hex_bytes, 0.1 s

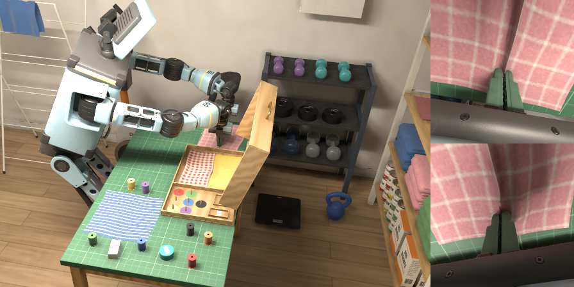R 77 1267 1812, 0 100 2, 98 0 -17, 2. L 115 1267 1990, 0 100 0, -99 0 17, 2. Base. Camera 1280, 3 57 82, 100 -4 0

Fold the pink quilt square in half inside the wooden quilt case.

8027FF780800800800FF57FF801780800800800F3A800800800
